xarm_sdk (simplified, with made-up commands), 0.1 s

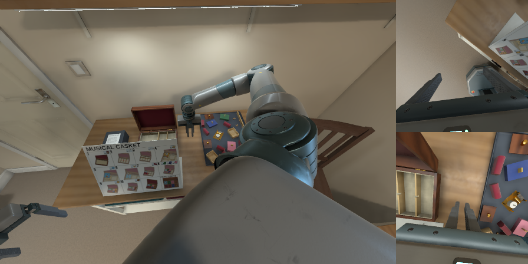R 473 -422 78, 1 -1 -100, -70 -72 0, 17. L 529 288 190, 0 0 -100, 0 -100 0, 128. Base. Head -50 52. Camera 104 -60 769, 39 -47 -79, -77 -64 0
right.set_servo_cartesian([472.7, -422.3, 78.0, -180.0, -1.2, -44.3])
right.set_gripper_position(112)
left.set_servo_cartesian([529.4, 288.0, 189.7, 179.9, 0.2, 0.0])
left.set_gripper_position(850)
base.move(0.0, 0.0, 0.0)
head.move(-49.9, 52.0)

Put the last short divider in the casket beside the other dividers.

right.set_servo_cartesian([411.4, -476.9, 77.7, -179.9, -0.7, -43.8])
left.set_servo_cartesian([529.3, 287.7, 189.8, 179.9, 0.1, 0.0])
base.move(0.0, -0.3, 0.0)
